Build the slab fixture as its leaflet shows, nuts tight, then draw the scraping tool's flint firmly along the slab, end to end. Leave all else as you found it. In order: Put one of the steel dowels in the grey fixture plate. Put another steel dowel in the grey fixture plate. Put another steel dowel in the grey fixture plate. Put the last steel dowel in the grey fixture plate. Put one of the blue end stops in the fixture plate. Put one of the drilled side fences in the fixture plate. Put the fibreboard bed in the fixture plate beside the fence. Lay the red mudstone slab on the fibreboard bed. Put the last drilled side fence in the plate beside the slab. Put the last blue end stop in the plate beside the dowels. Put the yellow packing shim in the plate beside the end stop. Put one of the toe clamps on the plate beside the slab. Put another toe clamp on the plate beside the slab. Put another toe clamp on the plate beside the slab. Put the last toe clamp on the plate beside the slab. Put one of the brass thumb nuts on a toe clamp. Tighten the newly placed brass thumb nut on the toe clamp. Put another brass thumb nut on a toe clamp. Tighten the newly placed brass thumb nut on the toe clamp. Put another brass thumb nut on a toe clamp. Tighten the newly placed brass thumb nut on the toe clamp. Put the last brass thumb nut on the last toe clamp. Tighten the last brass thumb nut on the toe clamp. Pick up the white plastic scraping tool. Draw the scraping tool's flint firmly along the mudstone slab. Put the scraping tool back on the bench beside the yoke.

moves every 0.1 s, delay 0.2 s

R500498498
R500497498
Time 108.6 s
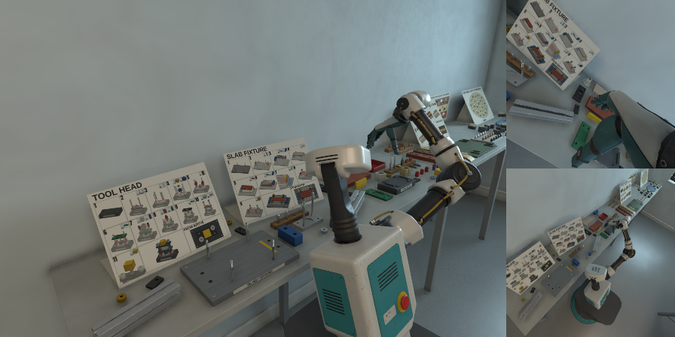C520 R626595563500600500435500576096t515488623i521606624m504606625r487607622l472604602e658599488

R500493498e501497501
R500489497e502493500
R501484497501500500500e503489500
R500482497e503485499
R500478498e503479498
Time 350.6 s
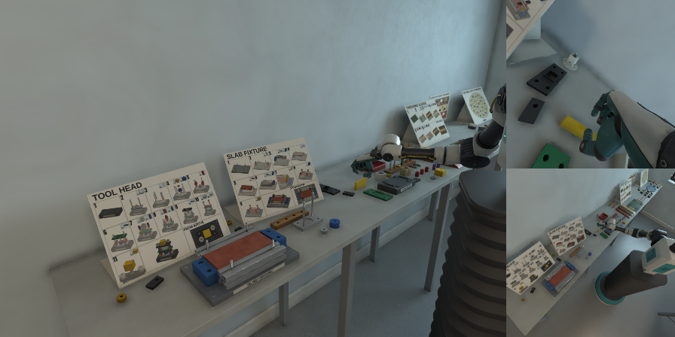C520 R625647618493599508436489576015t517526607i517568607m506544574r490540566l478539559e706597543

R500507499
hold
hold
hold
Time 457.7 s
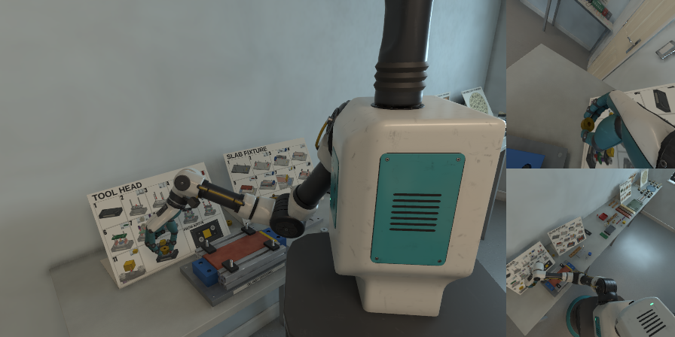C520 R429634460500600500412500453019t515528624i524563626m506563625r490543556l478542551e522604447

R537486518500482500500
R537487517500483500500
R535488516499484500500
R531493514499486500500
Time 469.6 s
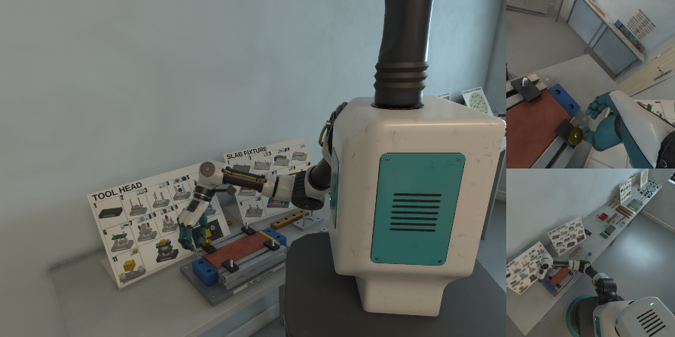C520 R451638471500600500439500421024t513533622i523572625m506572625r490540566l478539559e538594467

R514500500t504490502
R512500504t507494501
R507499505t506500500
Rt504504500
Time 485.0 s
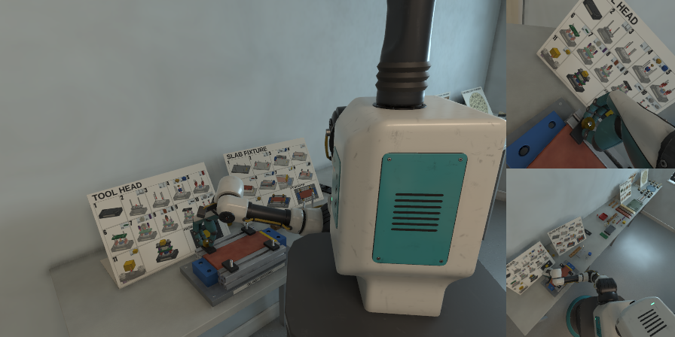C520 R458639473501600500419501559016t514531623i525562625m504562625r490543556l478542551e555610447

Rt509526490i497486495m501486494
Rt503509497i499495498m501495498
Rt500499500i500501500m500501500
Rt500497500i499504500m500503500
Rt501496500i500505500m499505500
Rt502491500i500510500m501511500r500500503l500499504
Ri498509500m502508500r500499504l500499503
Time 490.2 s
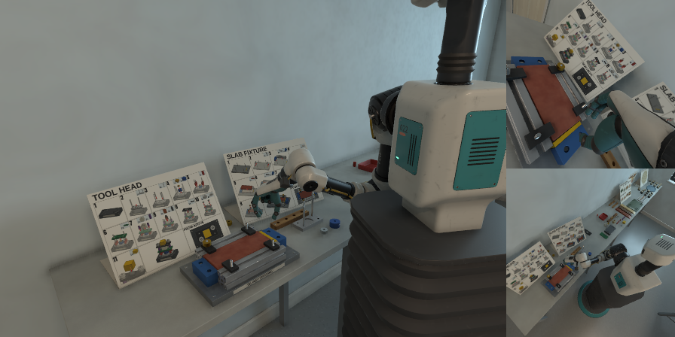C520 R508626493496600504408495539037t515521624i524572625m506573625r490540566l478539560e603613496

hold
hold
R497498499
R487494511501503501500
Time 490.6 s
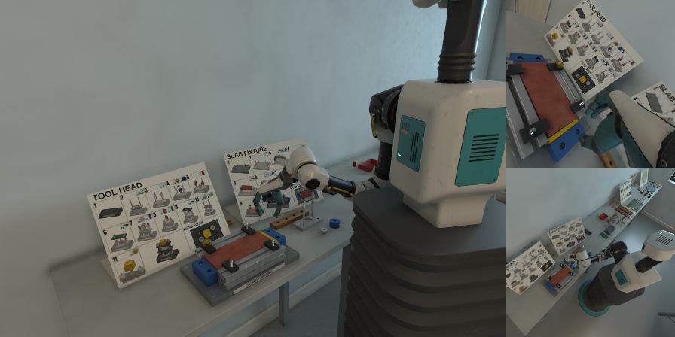C520 R508626494496600504407495538037t515521624i524572625m506573625r490540566l478539560e604613497

R476490524502506502500
R467486532502508502500
R466486533502508502500
R469486528502508502500
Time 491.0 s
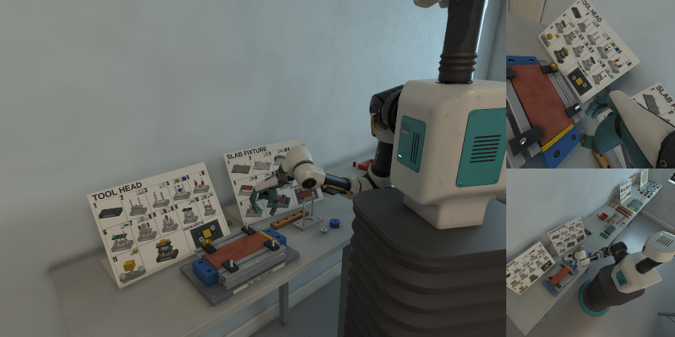C520 R504624498495600505409493541037t515521624i524572625m506573625r490540566l478539560e599610505

R476489521502506502500
R486492511502504501500
hold
hold
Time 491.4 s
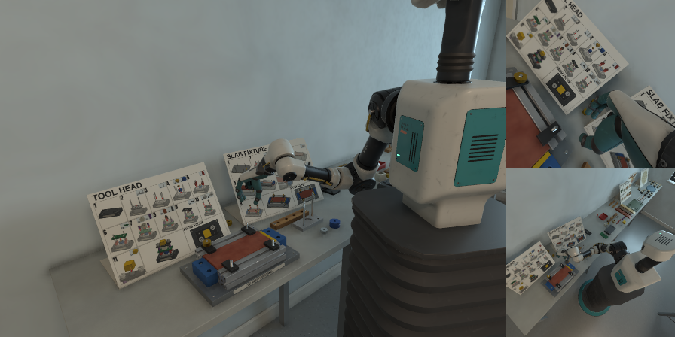C520 R491620509493599508414490550037t515521624i524572625m506573625r490540566l478539560e587605513

hold
R500499499
R496503504
R489512514500499499500
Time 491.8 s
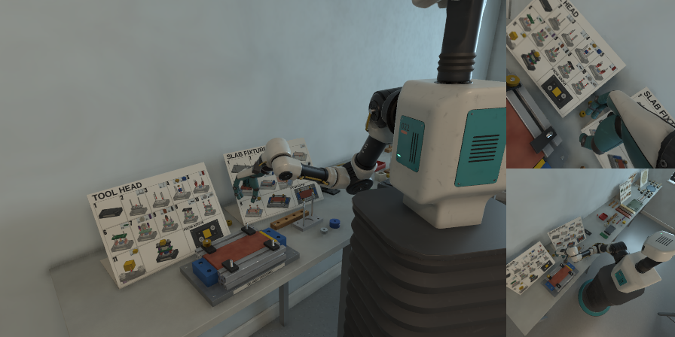C520 R490619511493599509415489551037t515521624i524572625m506573625r490540566l478539560e586605513

R484519522499498498500
R481522526499498497500
R481523526499499497500
R481524526500499497500
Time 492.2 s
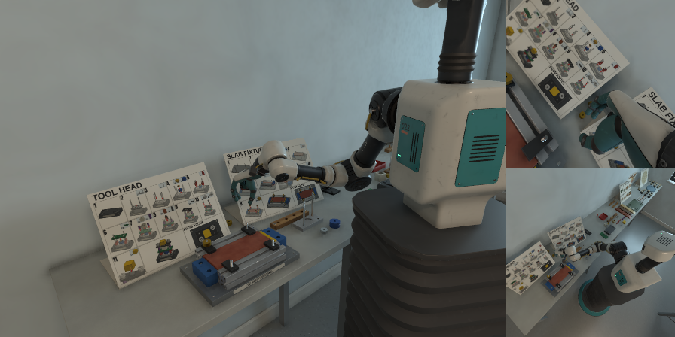C520 R486624515494599508414491550037t515521624i524572625m506573625r490540566l478539560e585602517

R481524525500498497500
R481525523500497496500
R482526522500497495500
R483527521500497494500
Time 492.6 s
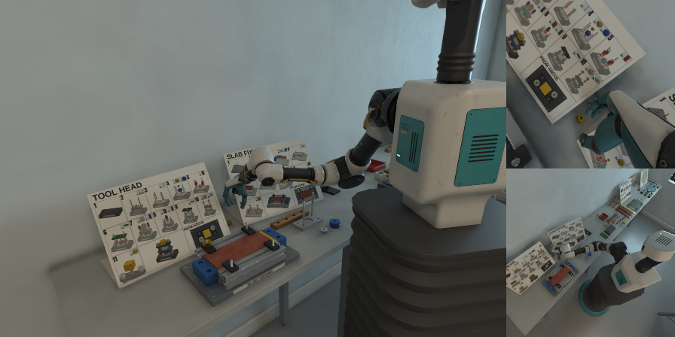C520 R478634526499600507413496548037t515521624i524572625m506573625r490540566l478539560e579601517

R484524519500497495500
R487519515500498496500
R492512509500499497500
R497505504500499499500
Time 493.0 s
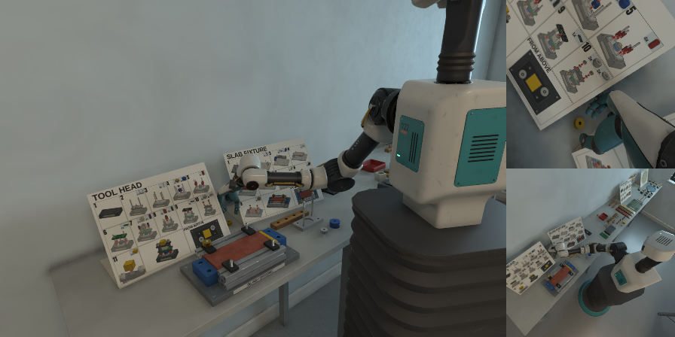C520 R471644534507600507411503545037t515521624i524572625m506573625r490540566l478539560e570602512

hold
hold
hold
R501510499
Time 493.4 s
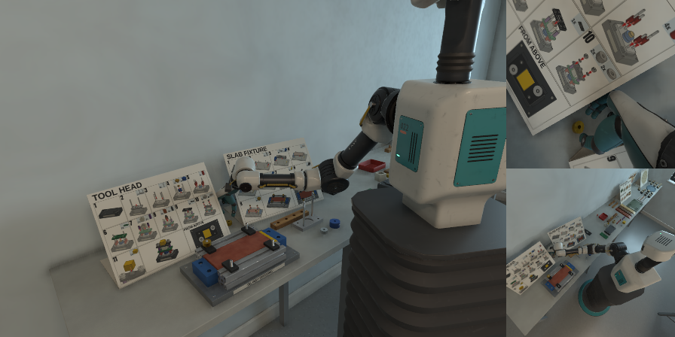C520 R469648537509599507410505543037t515521624i524572625m506573625r490540566l478539560e566602511

R501521499
R501526499501501499500
R501519499501501500500
R501510499
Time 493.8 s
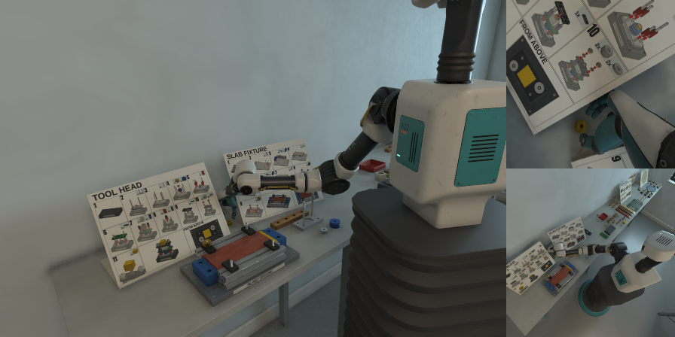C520 R469652537509599507410505543037t515521624i524572625m506573625r490540566l478539560e566603509

hold
hold
hold
hold
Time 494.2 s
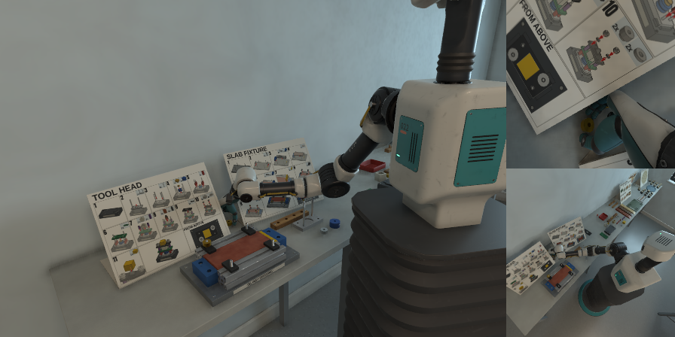C520 R469658537509599507410505544037t515521624i524572625m506573625r490540566l478539560e566604506

Rt500505500i500496500m500495500
hold
Rt500505500i500496500m500495500
Rt500504500i500496500m500495500
Rt500504500i500496500m500495500
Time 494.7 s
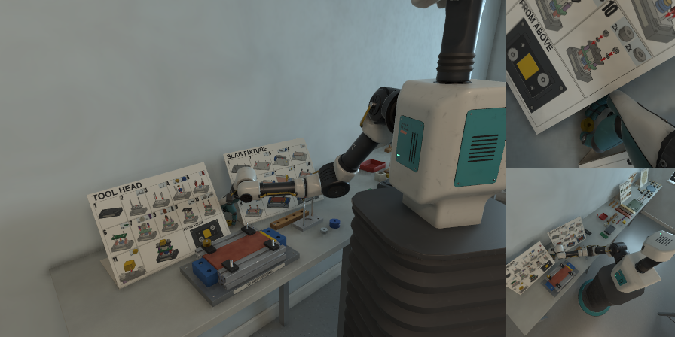C520 R469658537509599507410505544028t515526624i524569625m506568625r490540566l478539560e566604507

Rt500504500i500496500m500495500
Rt500499500i500496500m499500500
Ri500495500
Rt500505499i500499500m500497499
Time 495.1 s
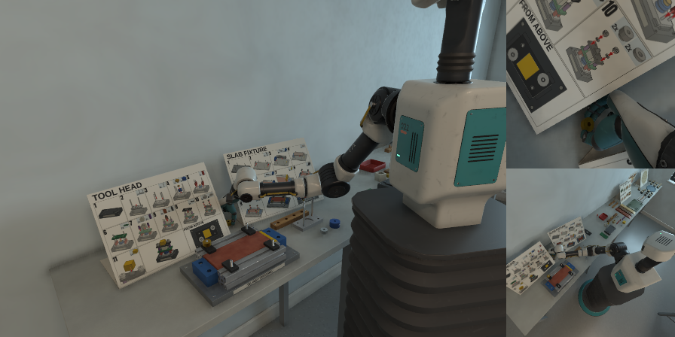C520 R469658537509599507410505544022t515528625i524565625m506565626r490540566l478539560e566604507

R501499499t501512497i499498499m500495498r500501498l501501498
Ri499499499r500500497
Ri499497499m500495499l501501497
Rr500500497
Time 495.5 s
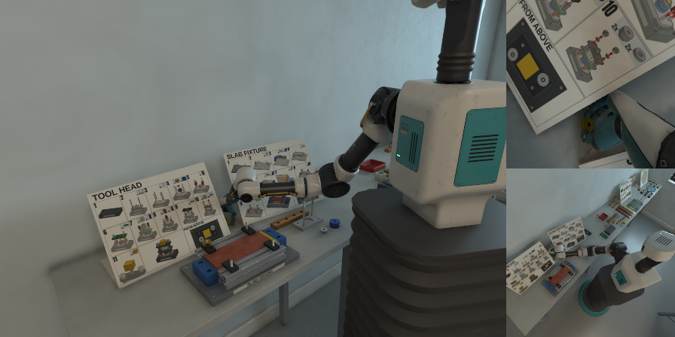C520 R469658537509599507410505544021t515528624i524564625m506564625r490540565l479539559e566604507

Ri500495499m500494498r500500497l501500498
Rt501510498r500500497l500500498
Rr500500497l500500498
Rl500500498
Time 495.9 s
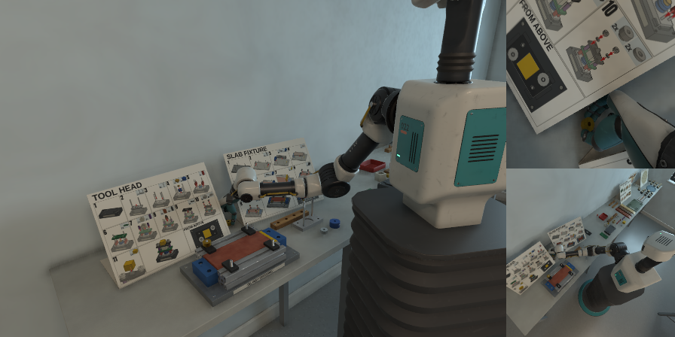C520 R469658537509599507410505544020t515529624i524564625m506564625r490540561l479540555e566604507

Rt500512497r500501497l500501498
Rm500494498l500501498
Rr500501498l500501498
Rr500501498l500501498
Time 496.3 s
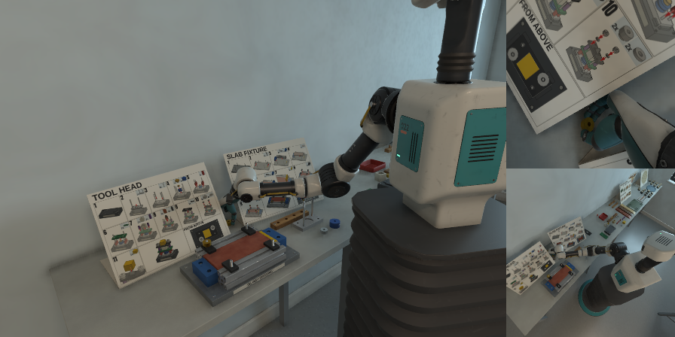C520 R469658537509599507410505544020t515529624i524564625m506564625r490541558l478540553e566604507

Rt501513496i499495498
Rr500501499
hold
Rm500493497r500502499
R500496499t501513496
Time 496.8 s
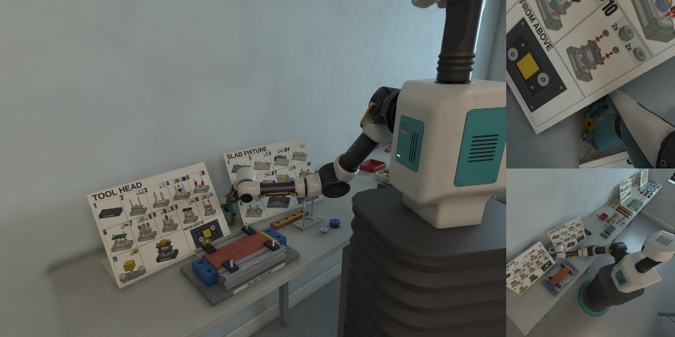C520 R469658537509599507410505544020t515529624i524564625m506564625r490542556l478542551e566604507

R500486499t501514496
R501473498
R506462492500501502500
R512458484500502504500
R518458477501503506500
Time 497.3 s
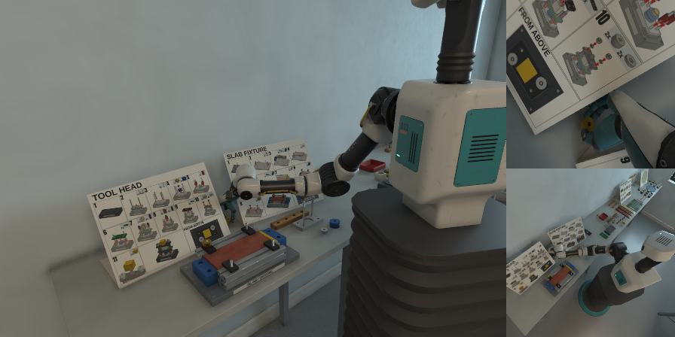C520 R469652537509599507410505544020t516529624i524564625m506564625r490543555l478542551e568603510

R521461472501503507500
R523464468500502506500
R522467468500500505500
R518473471500495503500
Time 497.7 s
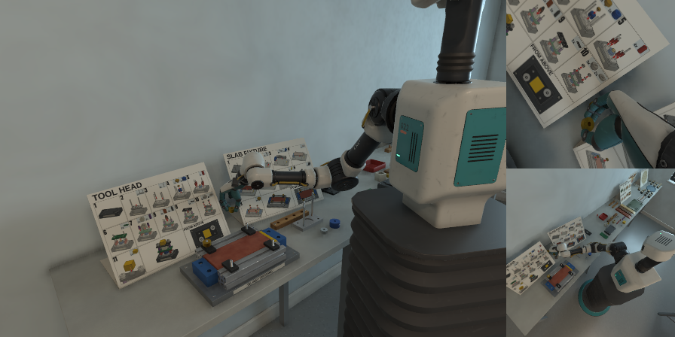C520 R475638530502600508412498547020t516529624i524564625m506564625r490543555l478542551e576602515

R513481476500488501500
R507489481500483499500
R503495486500480498500
R500497488499480498500
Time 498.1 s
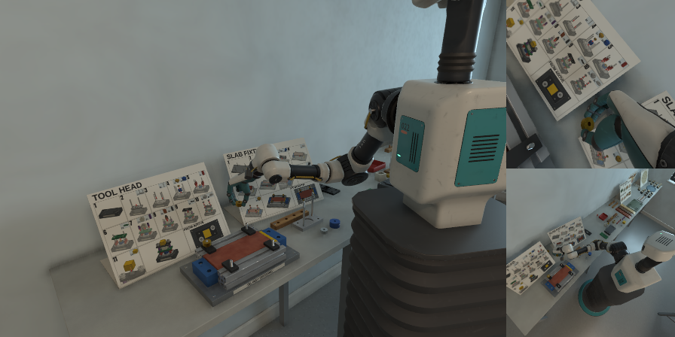C520 R483628519496600508409493542020t516529624i524564625m506564625r490543555l478542551e584599521

R500498489499480498500
R501497489500480498500
R501498489501480498500
R501498488501480499500
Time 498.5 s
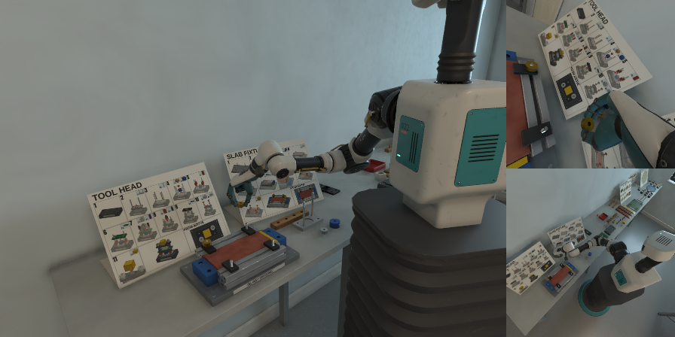C520 R484627515497600507401496516020t516529624i524564625m506564625r490543555l478542551e587591529

R500498488500480499500
R501497489500479498500
R500497489501480498500
R501498489501480498500
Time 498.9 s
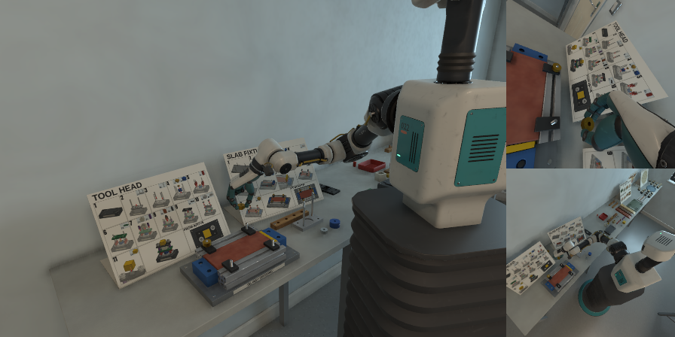C520 R485626511497600508401498488020t516529624i524564625m506564625r490543555l478542551e587583535

R500498488501480499500
R501498489501480499500
R500498488501480499500
R501497488501480499500t501513497m499492497
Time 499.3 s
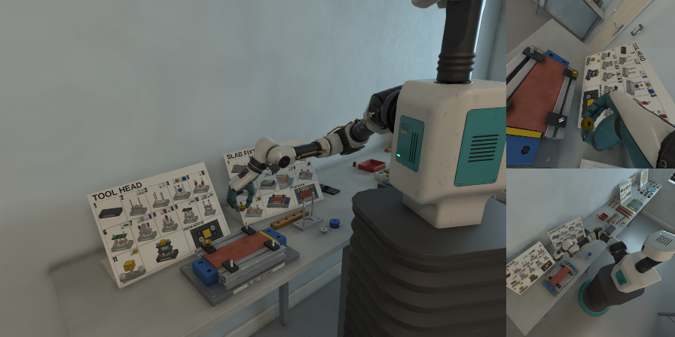C520 R485626507497600508408501461020t516529624i524564625m506564625r490543555l478542551e585578539

R501498488501480499500
R501498489502480499500
R501499489501481499500
R501503491501484499500
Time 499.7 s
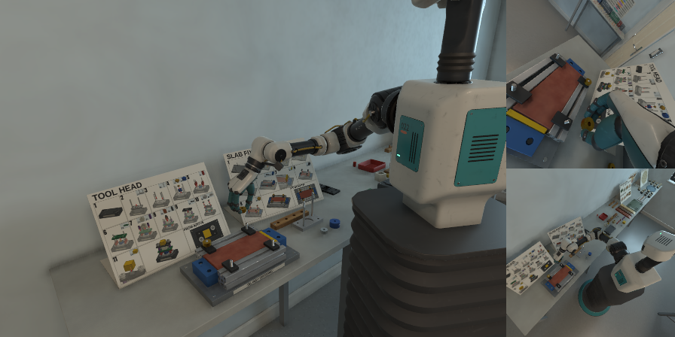C520 R486626503496599509422502437020t516529624i524564625m506564625r490543555l478542551e582577538

R501508493501488499500
R500507495501493500500
R500502497500497500500
R500499499
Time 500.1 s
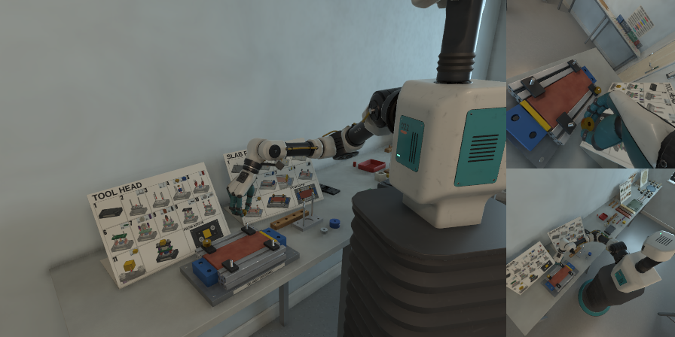C520 R487627500495599510438504422020t516529624i524564625m506564625r490543555l478542551e579583534

hold
hold
R504504497
R508508495
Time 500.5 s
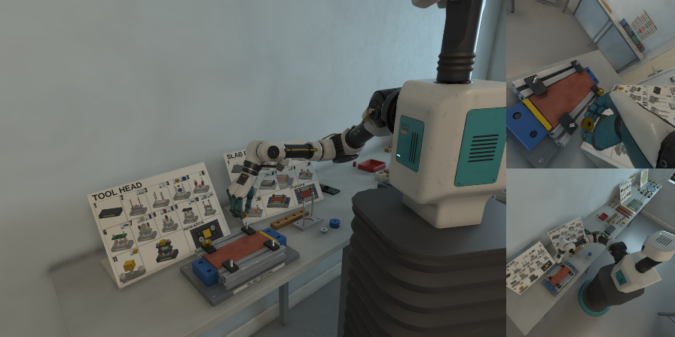C520 R487628499494599510440504420020t516529624i524564625m506564625r490543555l478542551e579584534

R508510495
R505509497501500501500
R502505498
R501501499500500500500
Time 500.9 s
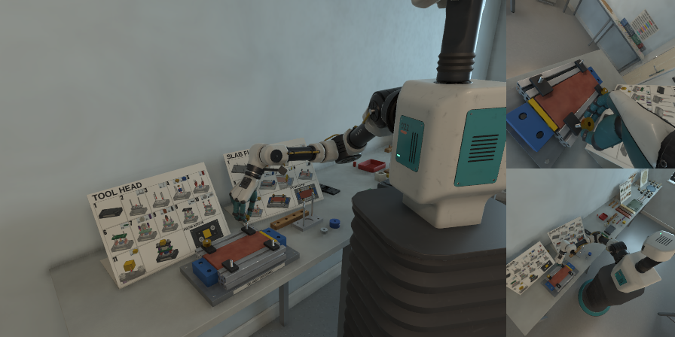C520 R489632498494599510440504420020t516529624i524564625m506564625r490543555l478542551e581584534

hold
R500499499
hold
R500500498
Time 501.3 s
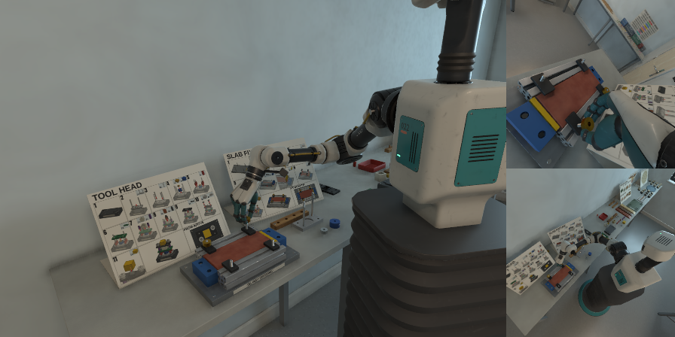C520 R489633498494599510440504420020t516529624i524564625m506564625r490543555l478542551e582585533

R500501498
R500503498
R500504498
R500504499
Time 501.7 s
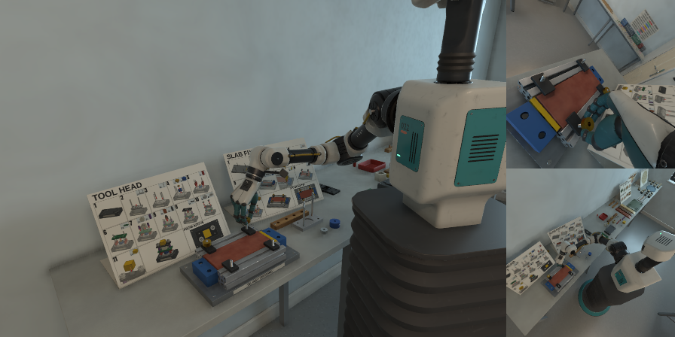C520 R489634498494599510440504420020t516529624i524564625m506564625r490543555l478542551e582586533

R500504499
R500504499
R500503498
R500503498
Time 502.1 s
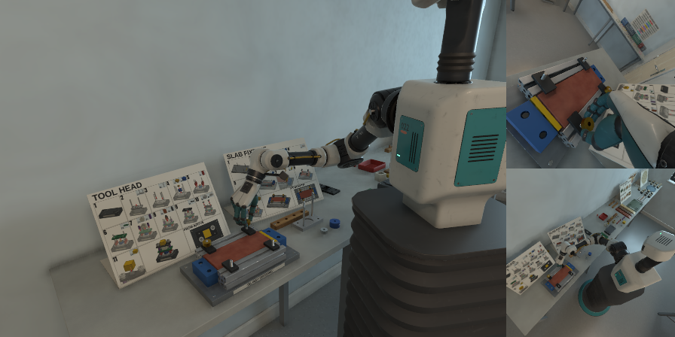C520 R489636498494599510440504420020t516529624i524564625m506564625r490543555l478542551e583588531

R500503499
R501503499
hold
Rt500513497m500492497
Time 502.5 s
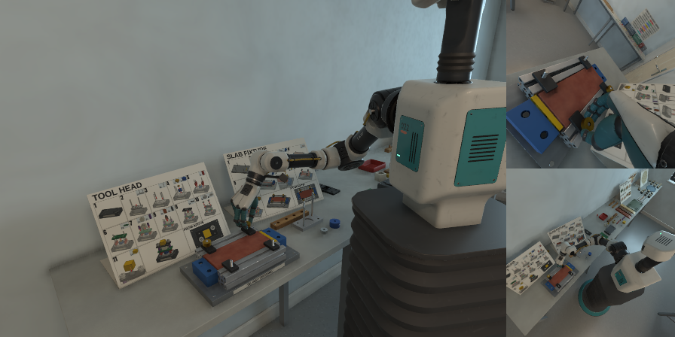C520 R489638498494599510440504420019t516529624i524564625m506564625r490543555l478542551e583590530

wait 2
Rt500507498i499498499m500496498
Rt501500500i501500500m500499500
Rt500498500i500502500m500502500
Rt500496500i500504500m500504500
Rt500492500i500508500m500507500r500499502l500499501
Rt500494500i500506501m501507500r500496504l501497503
Rm501504500r500499505l501498505
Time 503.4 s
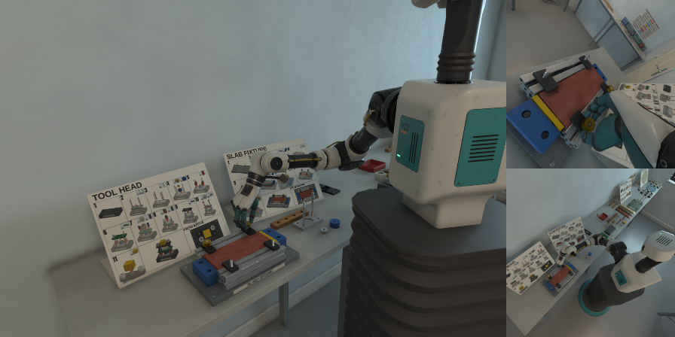C520 R490638498494599510440504420026t515526625i524567625m505567625r490543555l478542551e583590530

Rr500499503
Rr500500506l500500502
Rl500500502
Ri500501500r500499505
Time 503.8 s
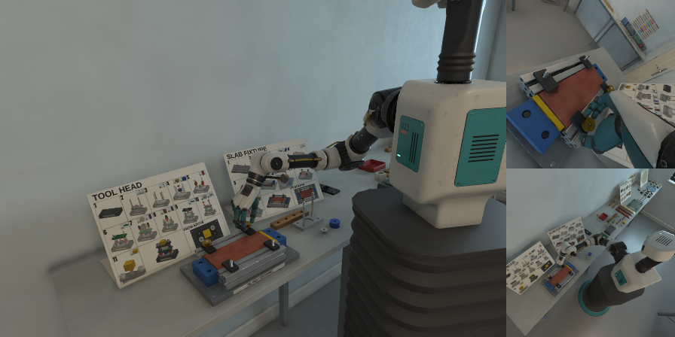C520 R490638498494599510440504420036t515521625i524572626m506573625r490541561l479539556e583590530

Rl500500502
Rl500500502
R499499499
R499499499497500499500l501500502
R498500500495500497500
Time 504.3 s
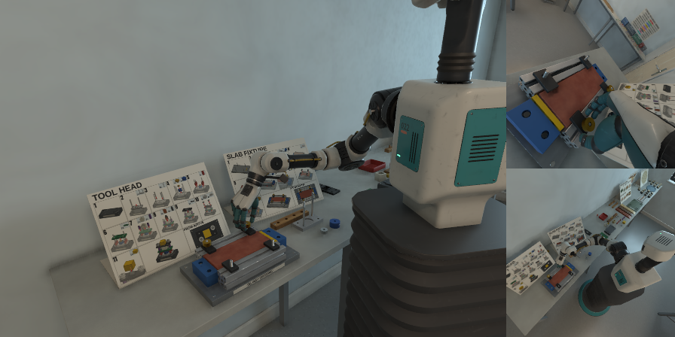C520 R490638498494599510440504420036t515521625i524573626m506573625r490540566l478539558e583590530

R498499501493500496500
R498499501493500496500
hold
R499499499498500499500
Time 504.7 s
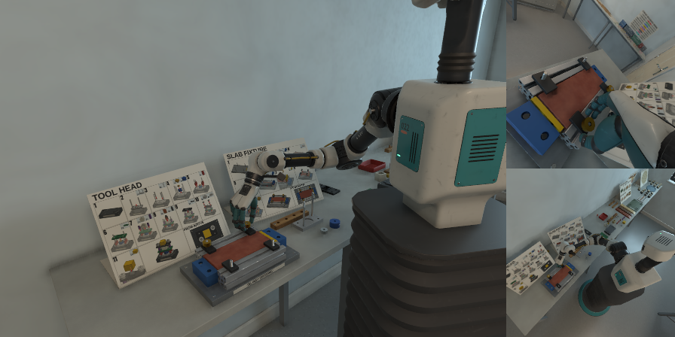C520 R489638498498600503440501420037t515521625i524573626m506573625r490540566l479539560e581589530

hold
hold
hold
R497497494
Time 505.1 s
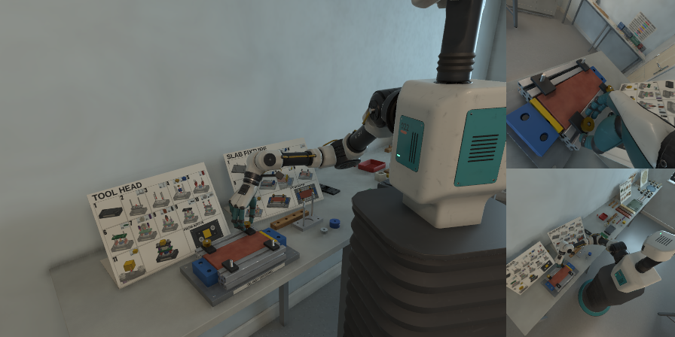C520 R489638498500600500440500420037t515521625i524573626m506573625r490540566l479539560e580588530

R494495490
R497495486
R502497485
R502498484t500505499
R498498484t501508499
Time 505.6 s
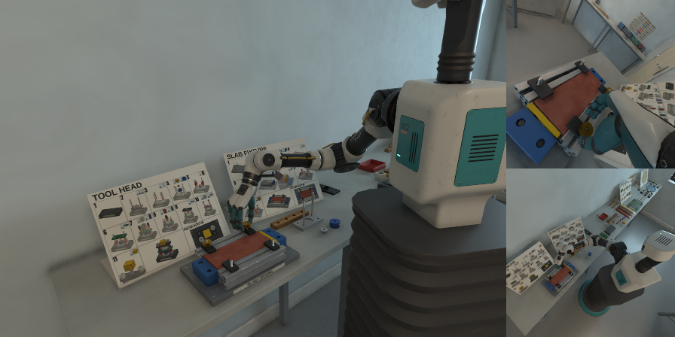C520 R488638496500600500440500420041t515517625i524573626m506573625r490540566l479539560e579591528

R493498487t501510499
R489499491t500512499
R486499497t498512498
R485499503t496510498
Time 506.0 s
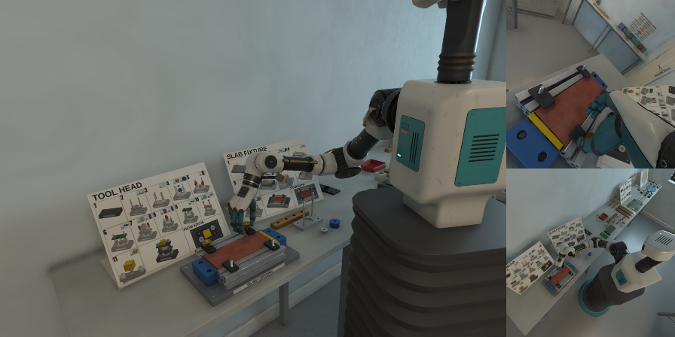C520 R488637490500600500440500420041t518516625i524573626m506573625r490540566l479539560e578597522

R487499509t493506499
R491500513t492500500
R497500515t493496501
R502500514t494493501
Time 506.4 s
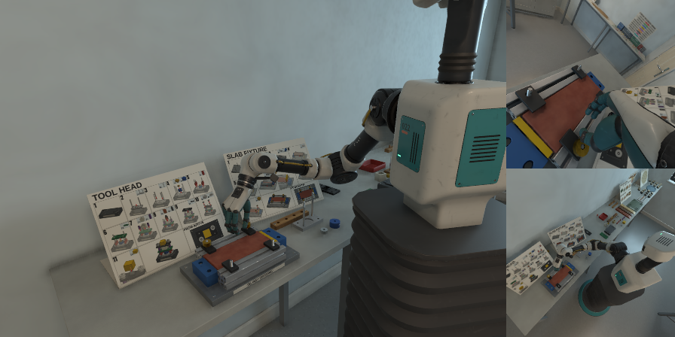C520 R483637491500600500440500420027t518531623i524573626m506573625r490540566l479539560e573597520

R508500511t496490501
R512500506t499489502
R514500501t501488502
R514499495t504490502
